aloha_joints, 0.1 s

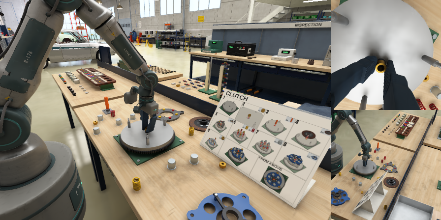R joints -16 27 117 10 38 -18, 473 156 69, -6 10 -99, -44 89 11, 20. Torso joints 130. Base. Camera 346 -557 494, 28 86 -42, 95 -31 -1
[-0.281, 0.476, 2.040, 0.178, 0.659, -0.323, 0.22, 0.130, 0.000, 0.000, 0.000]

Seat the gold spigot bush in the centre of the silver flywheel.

[-0.281, 0.479, 2.042, 0.182, 0.650, -0.326, 0.00, 0.130, 0.000, 0.000, 0.000]
